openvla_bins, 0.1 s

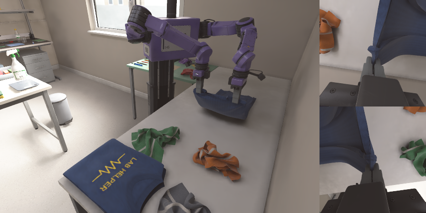R 219 -90 984, 3 87 49, -58 41 -70, 7. L 380 -33 889, 4 88 48, 58 -41 70, 8. Base. Camera 1416, 0 -86 -50

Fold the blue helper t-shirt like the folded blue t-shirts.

128 119 123 128 128 128 21 128 119 123 128 128 128 19 128 128 128
